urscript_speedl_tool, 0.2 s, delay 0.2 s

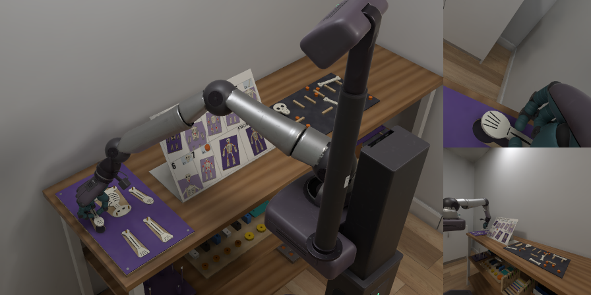R -384 1320 1168, 2 100 0, -86 2 -51, 3, tips 18 33 107, 18 57 108, 7 45 62, -10 43 56, -22 42 51. Base. Camera 1364, 0 66 75, 100 0 0

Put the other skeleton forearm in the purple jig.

speedl(in_tool([0.000, 0.000, 0.000, 0.00, 0.00, 0.00]), a=5)
rq_move(254)
set_thumb([0.000, 0.000, 0.000])
set_index([0.000, 0.000, 0.000])
set_middle([0.000, 0.000, 0.000])
set_ring([0.000, 0.000, 0.000])
set_little([0.000, 0.000, 0.000])
set_base([0.000, 0.000, 0.00])
